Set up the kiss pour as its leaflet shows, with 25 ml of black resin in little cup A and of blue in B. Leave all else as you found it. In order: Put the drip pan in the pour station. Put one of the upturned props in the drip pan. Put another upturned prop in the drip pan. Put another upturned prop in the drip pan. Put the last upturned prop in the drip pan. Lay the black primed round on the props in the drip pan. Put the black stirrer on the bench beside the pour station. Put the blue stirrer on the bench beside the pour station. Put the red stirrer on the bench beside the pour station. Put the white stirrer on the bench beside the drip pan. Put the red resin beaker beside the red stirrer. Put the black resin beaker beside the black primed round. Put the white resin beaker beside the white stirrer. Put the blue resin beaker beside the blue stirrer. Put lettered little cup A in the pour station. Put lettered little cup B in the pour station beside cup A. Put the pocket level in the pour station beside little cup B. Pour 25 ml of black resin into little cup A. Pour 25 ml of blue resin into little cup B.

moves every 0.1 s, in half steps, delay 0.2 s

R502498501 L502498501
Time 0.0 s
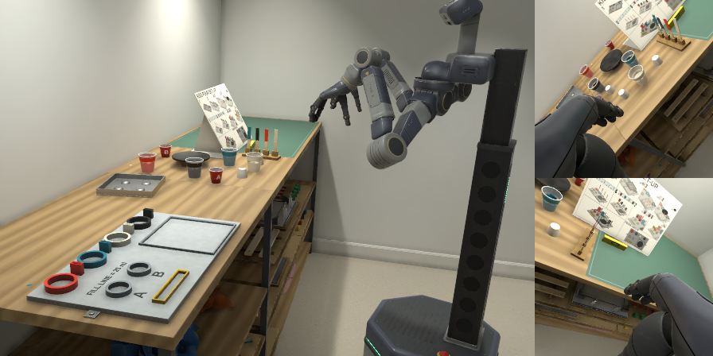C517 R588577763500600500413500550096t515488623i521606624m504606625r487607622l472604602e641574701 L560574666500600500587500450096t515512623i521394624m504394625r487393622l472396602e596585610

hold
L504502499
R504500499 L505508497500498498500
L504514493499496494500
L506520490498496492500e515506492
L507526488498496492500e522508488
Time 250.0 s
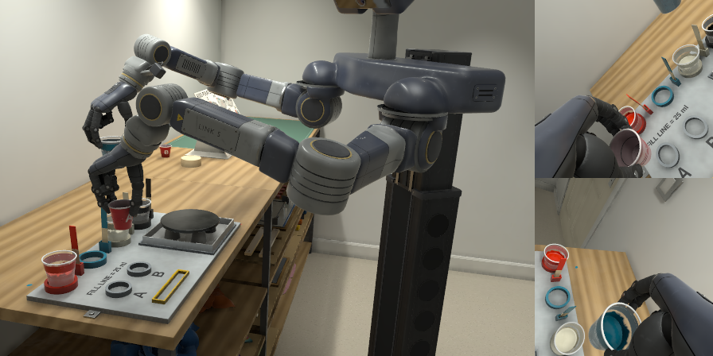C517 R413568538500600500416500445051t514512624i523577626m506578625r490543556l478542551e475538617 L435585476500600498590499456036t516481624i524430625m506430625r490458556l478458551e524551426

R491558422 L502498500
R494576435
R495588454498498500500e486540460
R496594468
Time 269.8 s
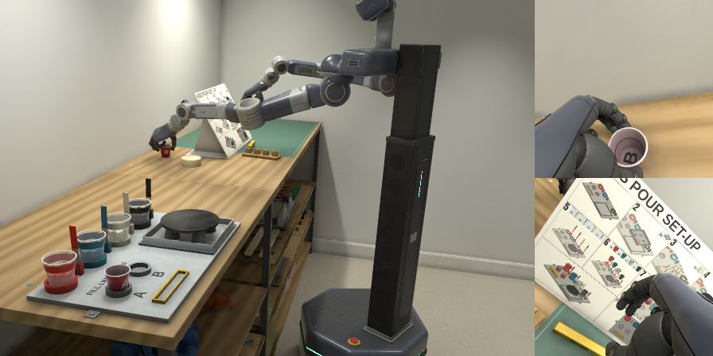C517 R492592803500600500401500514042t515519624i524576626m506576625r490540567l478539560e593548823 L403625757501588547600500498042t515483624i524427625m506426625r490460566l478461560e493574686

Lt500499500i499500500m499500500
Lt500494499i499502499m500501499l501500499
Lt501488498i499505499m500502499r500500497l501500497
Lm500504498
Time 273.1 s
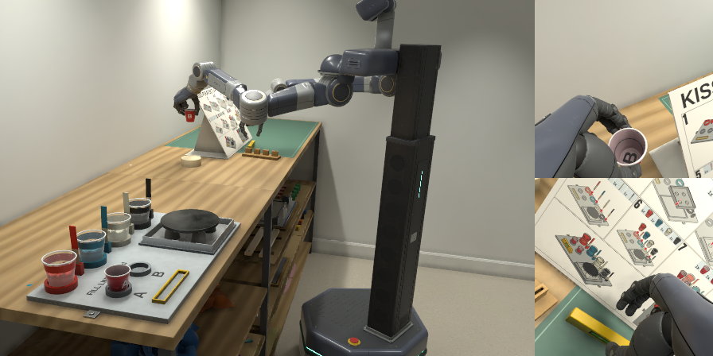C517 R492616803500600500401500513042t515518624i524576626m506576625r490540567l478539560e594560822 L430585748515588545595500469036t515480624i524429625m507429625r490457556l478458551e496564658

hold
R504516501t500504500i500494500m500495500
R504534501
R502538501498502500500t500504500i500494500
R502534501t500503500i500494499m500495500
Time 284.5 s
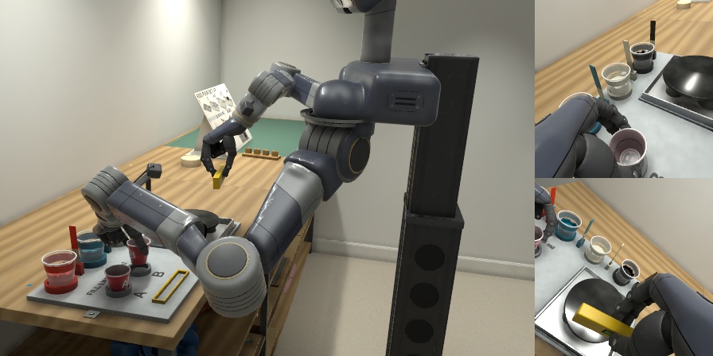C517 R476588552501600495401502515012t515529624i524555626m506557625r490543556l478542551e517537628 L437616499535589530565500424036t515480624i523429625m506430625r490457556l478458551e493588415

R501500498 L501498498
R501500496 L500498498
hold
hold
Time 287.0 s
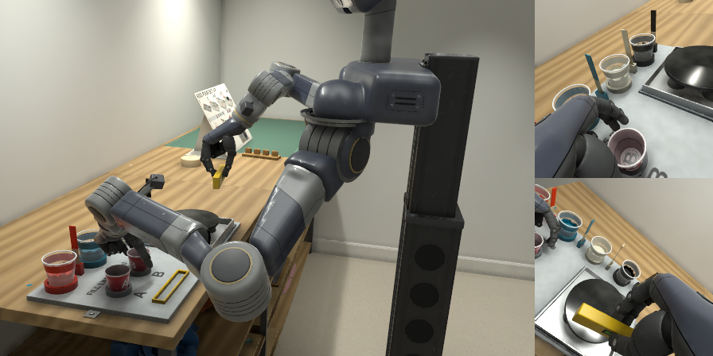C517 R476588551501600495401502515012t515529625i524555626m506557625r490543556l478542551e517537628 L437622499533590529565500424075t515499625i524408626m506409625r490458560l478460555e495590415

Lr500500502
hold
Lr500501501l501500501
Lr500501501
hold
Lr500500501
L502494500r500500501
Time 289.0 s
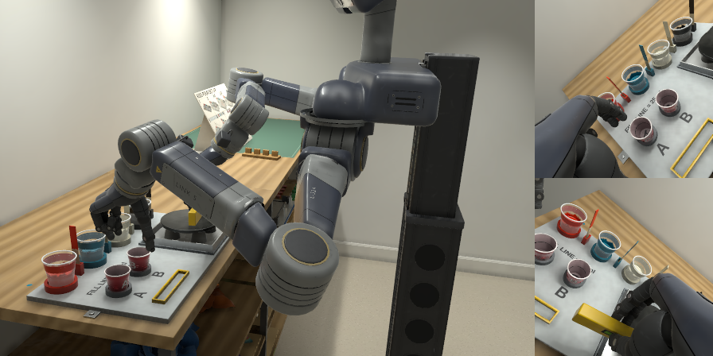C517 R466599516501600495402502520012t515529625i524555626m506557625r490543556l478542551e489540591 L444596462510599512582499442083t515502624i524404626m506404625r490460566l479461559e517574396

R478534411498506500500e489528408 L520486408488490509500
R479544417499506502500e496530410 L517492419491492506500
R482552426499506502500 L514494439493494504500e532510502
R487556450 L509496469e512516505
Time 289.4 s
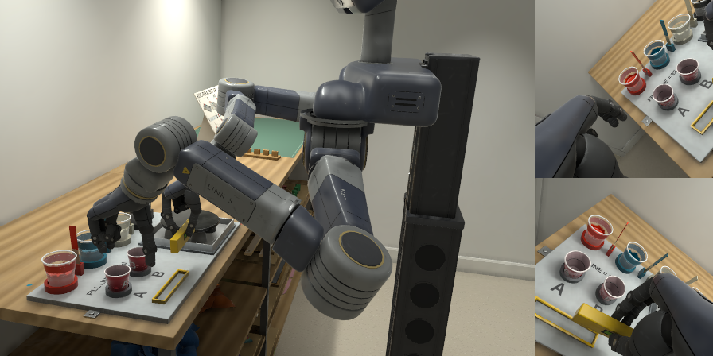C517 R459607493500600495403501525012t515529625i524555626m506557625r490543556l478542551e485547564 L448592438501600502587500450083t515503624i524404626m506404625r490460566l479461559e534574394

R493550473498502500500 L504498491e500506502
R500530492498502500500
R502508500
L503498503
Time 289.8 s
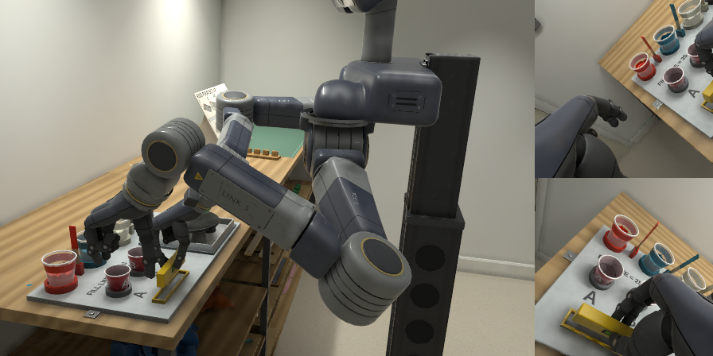C517 R457619483500600495404501527012t515529625i524555626m506557625r490543556l478542551e486553555 L449592431500600500588500452083t515503624i524404626m506404625r490460566l479461559e536575394

hold
hold
hold
R503498503 L503498503
hold
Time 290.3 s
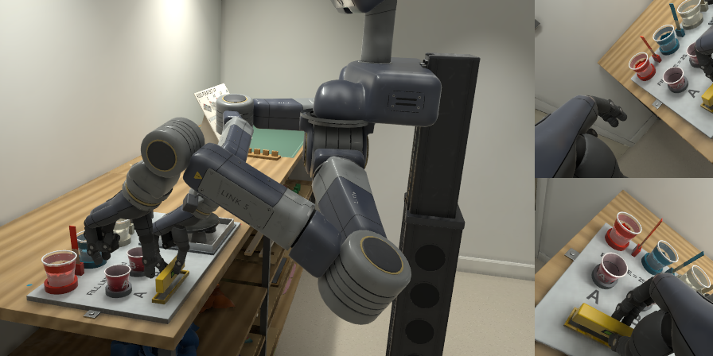C517 R457619482500600495404501528012t515529625i524555626m506557625r490543556l478542551e486553555 L449592432500600500588500452083t515503624i524404626m506404625r490460566l479461559e536575394

L503498503
hold
hold
R503510503498500500500
R503520505496502501500
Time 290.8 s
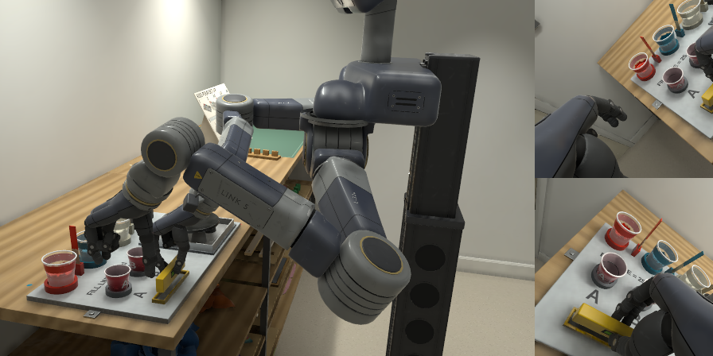C517 R457619483500600495404501528012t515529625i524555626m506557625r490543556l478542551e486553556 L449592432500600500588500452083t515503624i524404626m506404625r490460566l479461559e536575394

R503524503
R502520501498500500500
R502512501
hold
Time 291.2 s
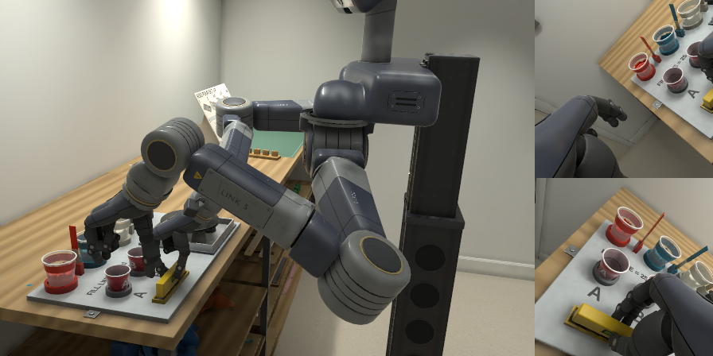C517 R457624483499600493404501528012t515529625i524555626m506557625r490543556l478542551e486556556 L449592432500600500588500452083t515503624i524404626m506404625r490460566l479461559e536575394

hold
Rt501507498i499496498m500499499
Rt499500500i500499500m500499500
Rt500498500i500502500m500502500
Rt500497500i500503500m500503500
Rt500497500i500504500m500505500
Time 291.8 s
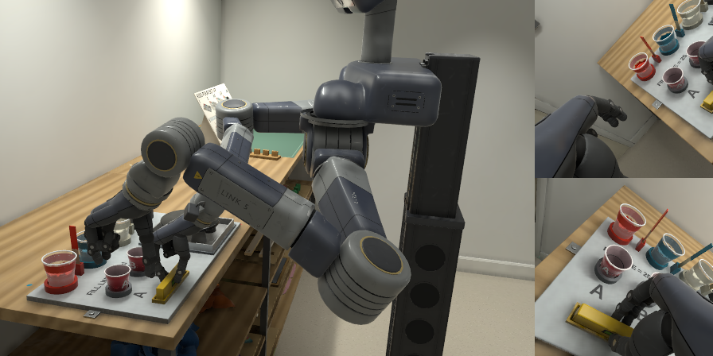C517 R457625483499600493404501528013t515528625i524556626m506557625r490543556l478542551e486557556 L449592432500600500588500452083t515503624i524404626m506404625r490460566l479461559e536575394

Rt500493500i500511500m500510500r500499502l500499501
Rt500495500i500513500m500510500r500496504l501498505
Rt500498500m500508500r500499505l500499504
Rr500499503l501498504
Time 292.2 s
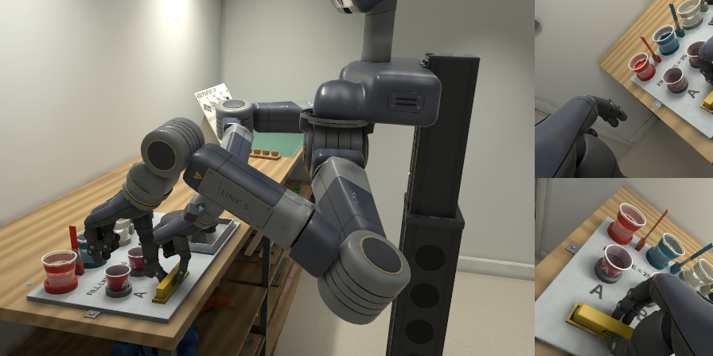C517 R457625483499600493404501528022t515525625i524560626m506562625r490543556l478542551e486557556 L449592432500600500588500452083t515503624i524404626m506404625r490460566l479461559e536575394

Rr500501505l500499504
Rt500501500l501499504
hold
Rr500500502
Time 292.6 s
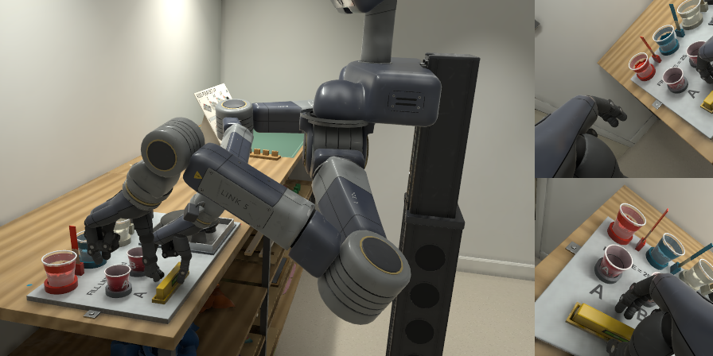C517 R457625483499600493404501528033t515522625i524571626m507570625r490541561l478539556e486557556 L449592432500600500588500452083t515503624i524404626m506404625r490460566l479461559e536575394

Rl500500501
R503480503
R503450505r500499501
R508428523502498500500e494458526
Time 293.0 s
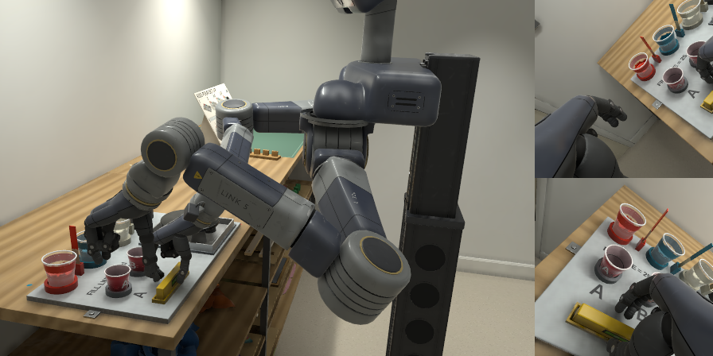C517 R457623483499600493404501528033t515523625i524571626m507570625r490541565l479539559e486556557 L449592432500600500588500452083t515502624i524404626m506404625r490460566l479461559e536575394

R515422550502494501500e495452553
R521430575502492501500e498452575 L500496518
R526442588504492499500e503460588 L495492545500502500500
R528452596504494499500e510468590 L486488576502504500500
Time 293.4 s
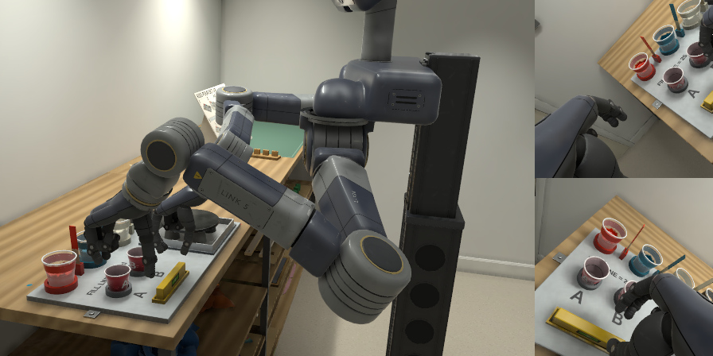C517 R459609490499600494403500525033t515523625i524571626m507570625r490540566l479539559e485549563 L449592432500600500588500452083t515503624i524404626m506404625r490460566l479461559e536575395

R527458598504494499500e517470595 L478484602502504500500
R528466602504494499500e527474598 L478486619503506497500
R530470602504494499500e535478598 L478486625503508497500
R530472602504494499500e544482602 L476488626503508497500
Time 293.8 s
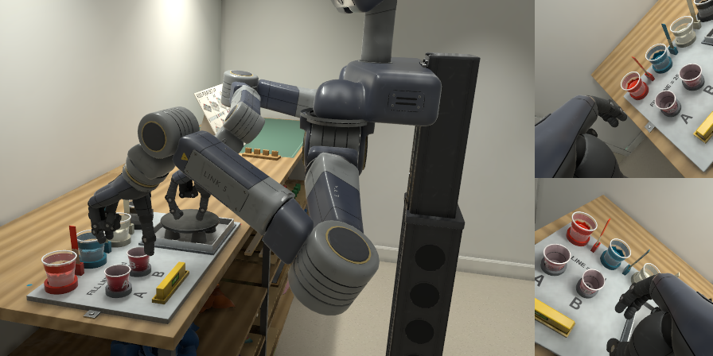C517 R464599511499600496402500520033t515523625i524571626m507570625r490540566l479539559e487541583 L445589450501600502586500450083t515503624i524404626m506404625r490460566l479461559e526572394

R530476604504494499500e557482603 L476490626505506497500
R530480604502494500500e570490606 L476494626506508499500
R530484602502494500500e581496601 L476496626506508499500
R526488595e586496590 L478496625505508497500
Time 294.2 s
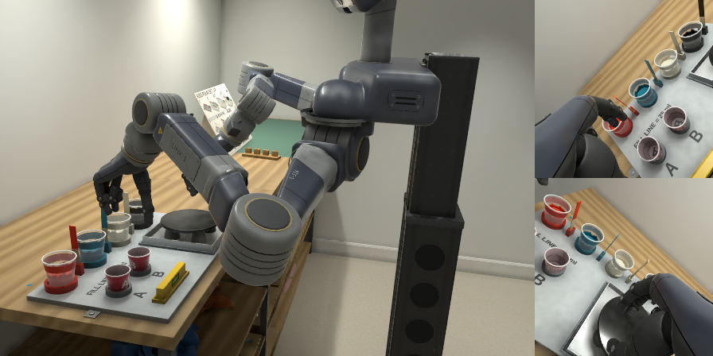C517 R471593537499600498401500515033t515523625i524571626m507570625r490540566l479539559e501536612 L439587481505600505583499444083t515502624i524404626m506404625r490460566l479461559e497564402

R524492581502498500500e580506571 L478498625505508497500
R518496555502498500500e559506547 L475502624506510499500
R508498523e526502520 L475504624506510499500
L475506624505510497500
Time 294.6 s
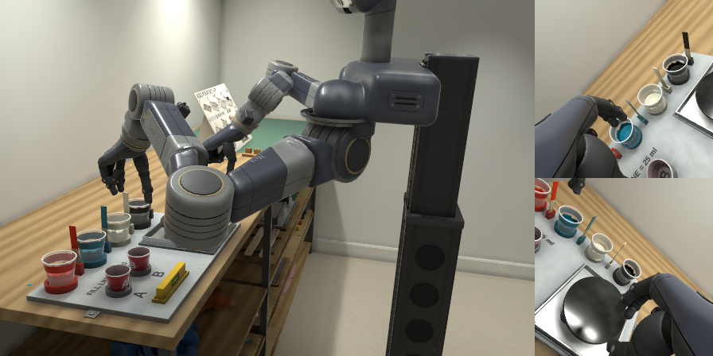C517 R476592554499600500401499513033t515523625i524571626m507570625r490540566l479539559e518536628 L433587509508599508579499438083t515502624i524404626m506404625r490460566l479461559e477560419

L475510622505510497500
R502500500 L475516622507510496500
L475522622507510496500e465506606
L476530617507512496500e474506603
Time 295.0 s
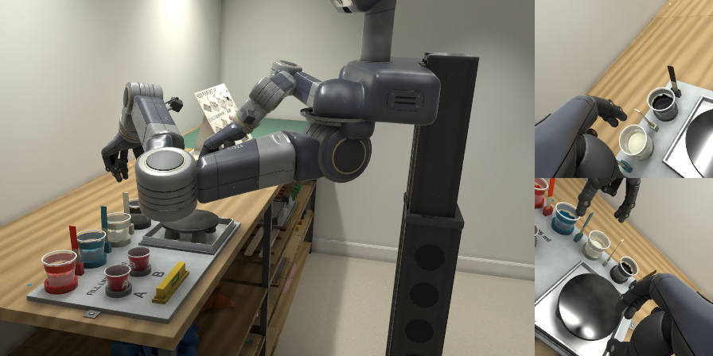C517 R476592555500600500401500513033t515523625i524571626m507570625r490540566l479539559e519536629 L427590537512599511574498433083t515502624i524404626m506404625r490460566l479461559e464560441

L476540611508512498500e485516598
L481550589508510498500
L487556557506508499500
L492544525504506499500
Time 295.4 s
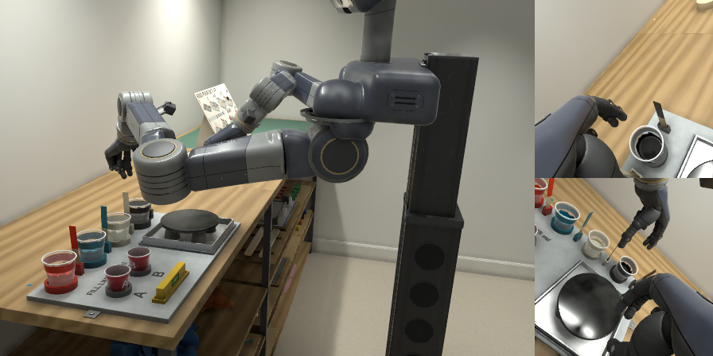C517 R476592555499600500401499513033t515523625i524571626m507570625r490540566l479539559e519536629 L423597559516598514568499427083t515502624i524404626m506404625r490460566l479461559e461562458

L497520505
hold
hold
hold
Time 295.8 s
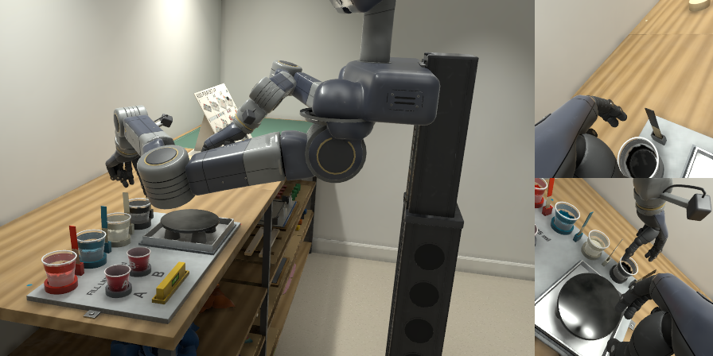C517 R476592555500600500401500513033t515523625i524571626m507570625r490540566l479539559e519536629 L421604565518597515565500424083t515502624i524404626m506404625r490460566l479461559e461566466

L501500498
hold
R501500498 L501500496
R501500496 L502500493
hold
L501498498
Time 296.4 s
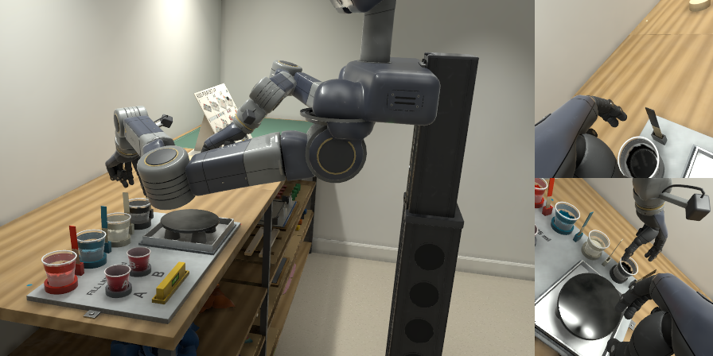C517 R476592555500600500401500513033t515523625i524571626m507570625r490540566l479539559e518536628 L421604564518597516566500425083t515502624i524404626m506404625r490460566l479461559e461567465

hold
L502502500t500496500i500504500m500504500
L504522501502500500500t500495500m500505500
L504544501t500495500i500504500
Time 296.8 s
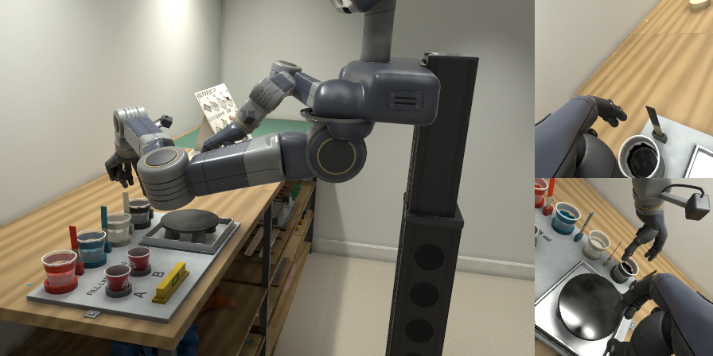C517 R476592555500600500401500513033t515523625i524571626m507570625r490540566l479539559e518536628 L421605564518597516566500425082t515502624i524404626m506405625r490460566l479461559e461567465

L504554499t500495500i500504500m500505500e506524500
L502548500500502500500t500495500i500504500m500505500
L501528498t500495500i500504500m500505500
L504508499500500500500t500495500i500504500m500505500
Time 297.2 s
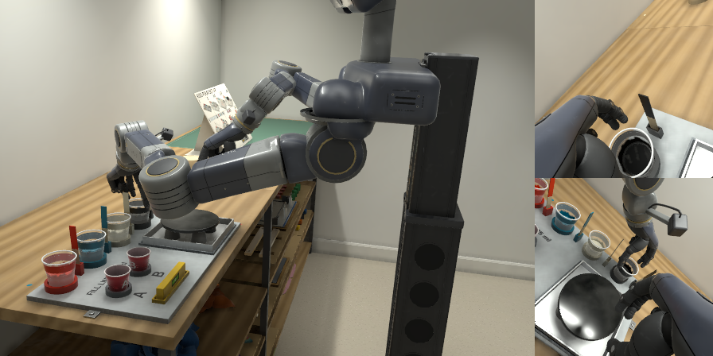C517 R476592555500600500401500513033t515523625i524571626m507570625r490540566l479539559e518536628 L421615564518597516565500424069t515495624i523410625m506411625r490460566l479461559e463572465

Lt500496500i500505500m500505500
Lt500496500i500505500m500505500
Lt500496500i500505500m500505500
Lt500496500i500505500m501505500
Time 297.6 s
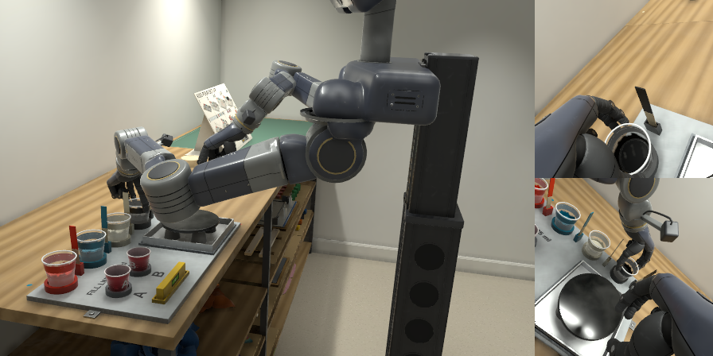C517 R476592555500600500401500513033t515523625i524571626m507570625r490540566l479539559e518536628 L422616564518597516565500424060t515491624i523415625m506417625r490460566l479461559e463573465

Lt500501500i500505500m501500500
Li500505500
L501498498t500496500i500501500m500502500
Lt500490499i500501499m500505499r500500498l500500499
Lt501485499i500503500m499507499r500500497l500500497
Lt501487499l501500497
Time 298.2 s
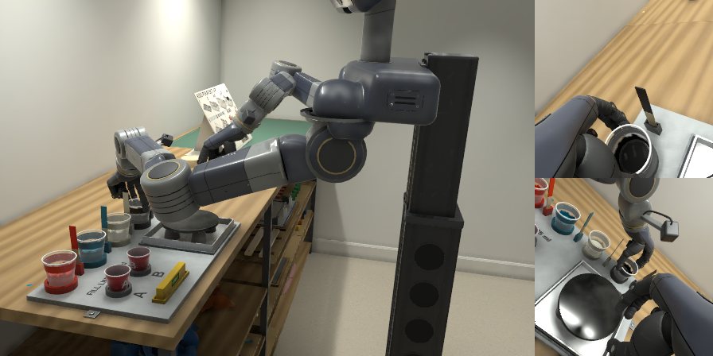C517 R476592555500600500401500513033t515523625i524571626m507570625r490540566l479539559e518536628 L422616564518597516565500424055t515490624i524420626m507420625r490460566l479461559e463573465

L502494500i499507500m500507499r500500497
L506474499t500489499r500500497l501499498
L511448495m500507499l501500498
L526428481497502503500r500500497l500500498
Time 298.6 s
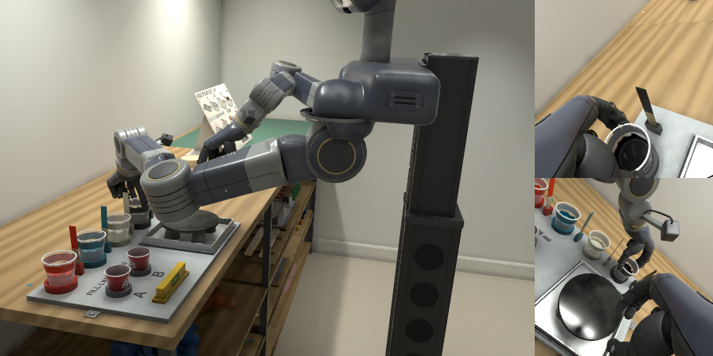C517 R476592555500600500401500513033t515523625i524571626m507570625r490540566l479539559e518536628 L422615564519597516565500424051t516487624i524420626m506421625r490460563l479461556e463573465

L542418469493506506500l500500498e492458467
L548420451491506506500e493452456
L548428436489506507500t500488499i500505499r500499497l500499498e499458447
L543438423488508509500e504464441
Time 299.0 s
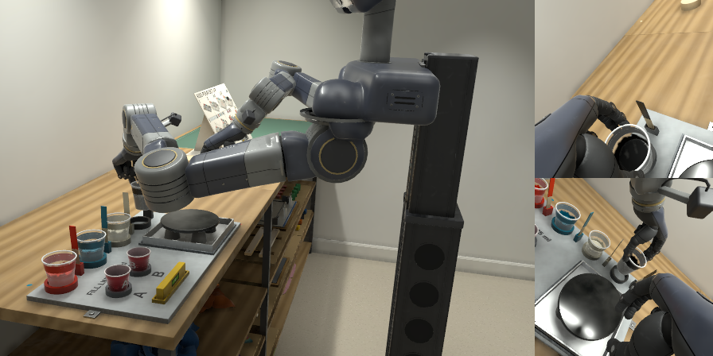C517 R476592555500600500401500513033t515523625i524571626m507570625r490540566l479539559e518536628 L429598558515598511563499422051t515487624i523421626m506421625r490460559l479460553e461563458

L536446415488510509500e509470438
L531456408486510510500r500499499l500499499e515474435
L528464404486510510500e520476431
L522474400486510510500e526482430
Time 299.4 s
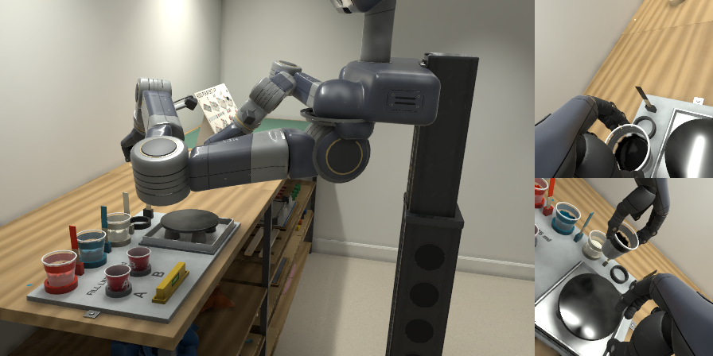C517 R476592555500600500401500513033t515523625i524571626m507570625r490540566l479539559e518536628 L436587542509600503559497419050t515487624i524421625m506421625r490459557l478459552e462558447

L518480397486510510500r500499499e532490428
L513488396486510510500e538492429
L511496396486510510500
L507504395486510510500
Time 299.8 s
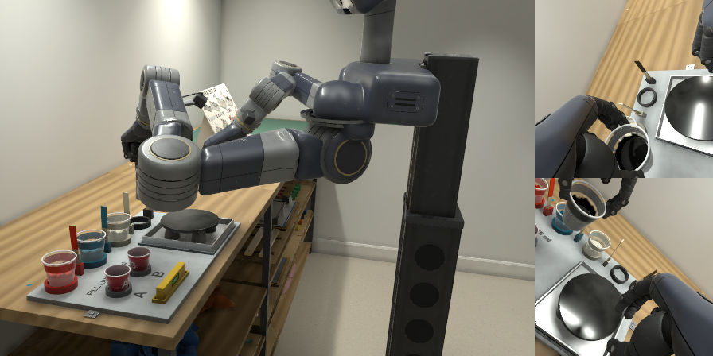C517 R476592554500600500401500513033t515523625i524571626m507570625r490540566l479539559e518536628 L440582517499600491553493415050t515487624i524421625m506421625r490458556l478458551e470554427

R502500500 L501512397484510510500
L496520400484510510500e555514439
L490528403484510512500e558512444
L484540409484510512500
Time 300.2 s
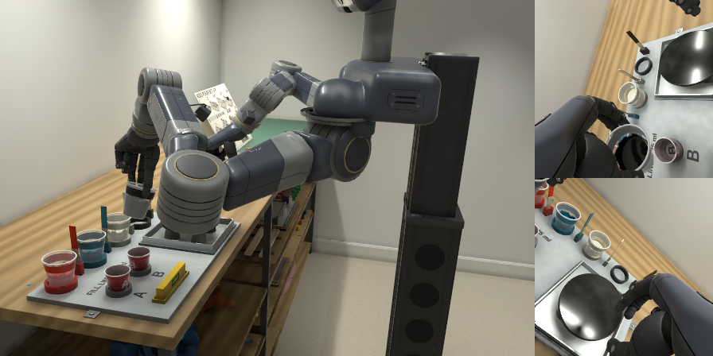C517 R476592554500600500401500513033t515523625i524571626m507570625r490540566l479539559e518537628 L440585494490598481547488413050t515487624i524421625m506421625r490458556l478458551e482557412

L476552419484510512500
L468566436486508510500
L461574452488508509500
L461570475492506508500e510528500
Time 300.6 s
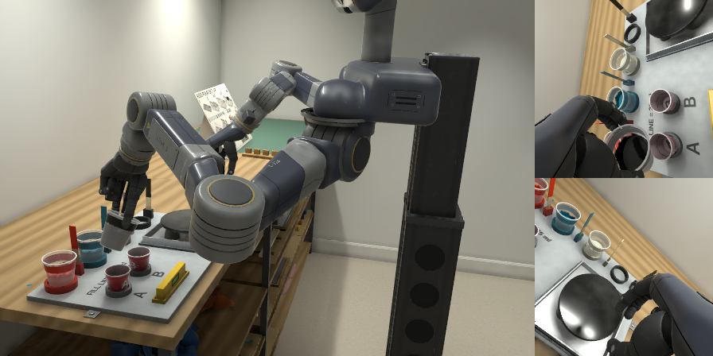C517 R476592554500600500401500513033t515523625i524571626m507570625r490540566l479539559e518536628 L434596476480594471542482411050t515487624i524421625m506421625r490458556l478458551e493564404

L469556493493504506500
L484530502
L497508503
hold
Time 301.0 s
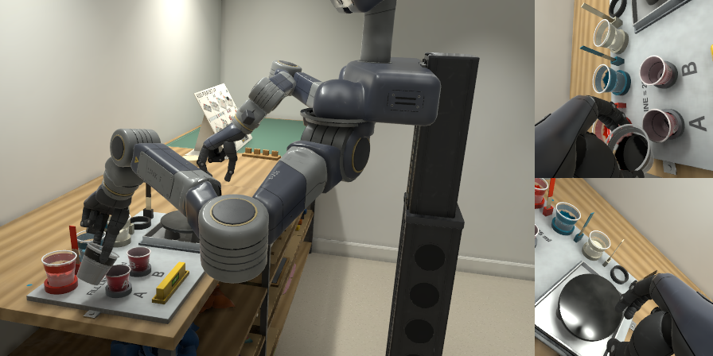C517 R475592554500600500401500513033t515523625i524571626m507570625r490540566l479539559e518536628 L427608472476591468540479411050t515487624i524421625m506421625r490458556l478458551e494568405

hold
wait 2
L503496503
hold
hold
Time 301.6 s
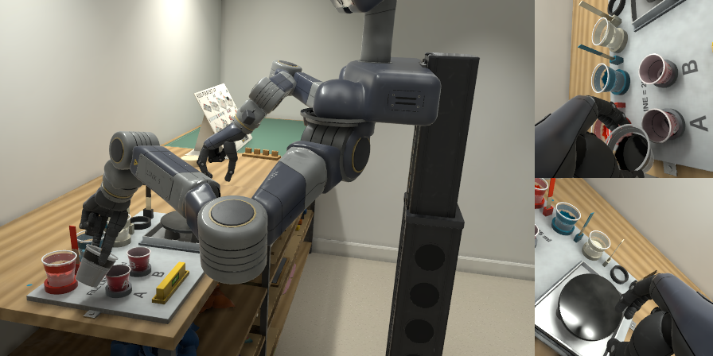C517 R476592554500600500401500513033t515523625i524571626m507570625r490540566l479539559e518536628 L426608472476591468540479411050t515487624i524421625m506421625r490458556l478458551e494568405

hold
L510498506486500518500
L517500512472502536500
L518498514470502538500
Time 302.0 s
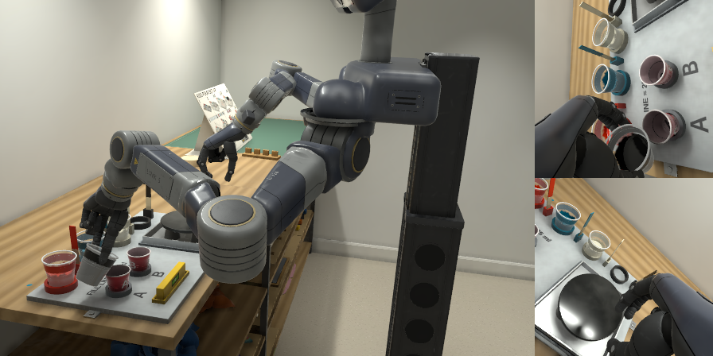C517 R475592554500600500401500513033t515523625i524571626m507570625r490540566l479539559e518536628 L427608473471589464541477412050t515487624i524421625m506421625r490458556l478458551e494568405

L515496511473500533500
L511498510474500529500
L510500508474500529500
L510500508478500526500
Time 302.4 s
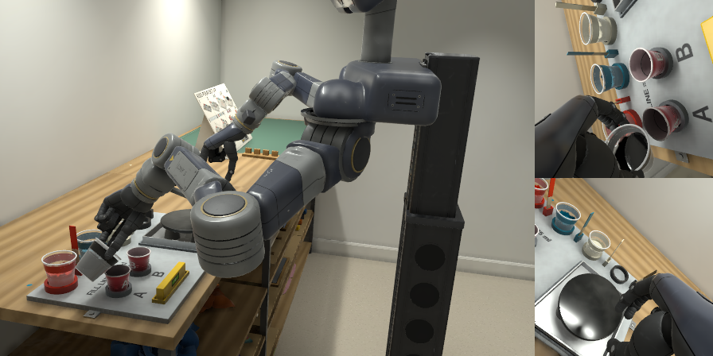C517 R476592554500600500401500513033t515523625i524571626m507570625r490540566l479539559e518536628 L429607474450569447547470417050t515487624i524421625m506421625r490458556l478458551e491567407

L510498506481500523500
L507496504487500516500
L505496503492500508500
L502498501495500505500
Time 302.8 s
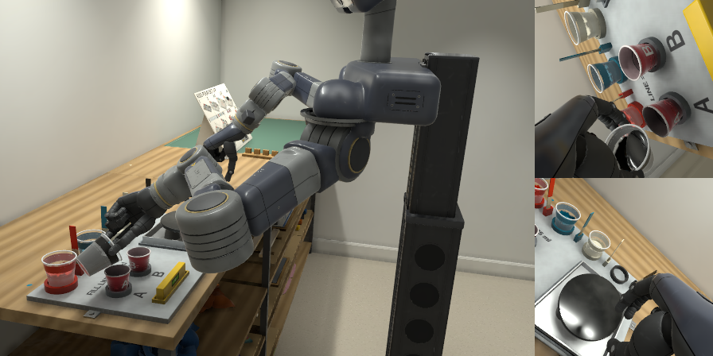C517 R476592554500600500401500513033t515523625i524571626m507570625r490540566l479539559e518536628 L430607475440553439552468421050t515487624i524421625m506421625r490458556l478458551e488568410

L502500501495500505500
L504500501495500505500
L504498501495500505500
L504498501495500505500
